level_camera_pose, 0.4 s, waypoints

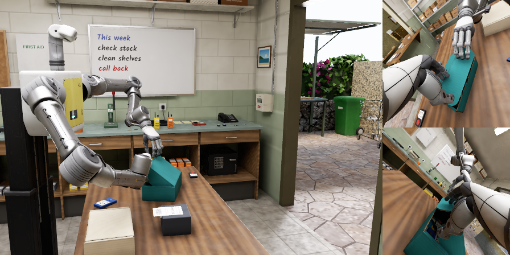R -224 480 1475, 8 79 60, -16 -59 79, 82, tips 11 2 134, 25 100 135, 7 100 135, -11 101 131. L -214 431 1632, 0 100 -2, -69 1 73, 49, tips 13 -18 134, 25 -83 136, 6 -84 135, -12 -84 131. Base. Camera 619, 0 17 98, 100 0 0
R444620619508579560484441579082t500500500i500500500m500500500r500500500 L446608658500600498431501573049t500500500i500500500m500500500r500500500 B500500500

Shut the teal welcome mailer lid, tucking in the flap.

R445619618507580560484442580082m500499500r500495500 L449609647497600500413497549049
